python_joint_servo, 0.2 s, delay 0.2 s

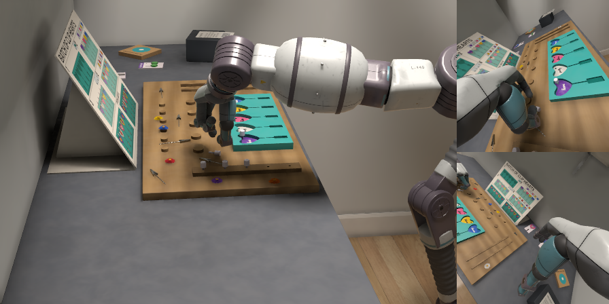R joints 26 143 -35 123 -22 7 153, 537 -547 283, 0 0 -100, 100 0 0, 119, tips 21 -14 152, 30 130 154, 6 130 155. L joints 88 19 -56 64 89 -75 -57, 841 -12 53, -2 -5 -100, -2 100 -5, 12, tips 24 -35 133, 26 -81 136, 9 -54 93. Torso joints 441. Camera 1542 1374 696, -43 -81 -40, -88 47 0
right.servo_j([0.459, 2.490, -0.609, 2.146, -0.391, 0.116, 2.671])
right.gripper.move(0.119)
right.move_thumb(0.021, -0.014, 0.152)
right.move_index(0.030, 0.130, 0.154)
right.move_middle(0.006, 0.130, 0.155)
left.servo_j([1.531, 0.333, -0.976, 1.118, 1.545, -1.303, -0.993])
left.gripper.move(0.012)
left.move_thumb(0.024, -0.035, 0.133)
left.move_index(0.026, -0.081, 0.136)
left.move_middle(0.009, -0.054, 0.093)
torso.move(0.441)

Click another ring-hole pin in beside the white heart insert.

right.servo_j([0.457, 2.490, -0.608, 2.146, -0.391, 0.115, 2.671])
left.servo_j([1.461, 0.429, -0.986, 1.340, 1.307, -1.075, -0.287])
left.move_thumb(0.024, -0.036, 0.133)
left.move_index(0.026, -0.081, 0.135)
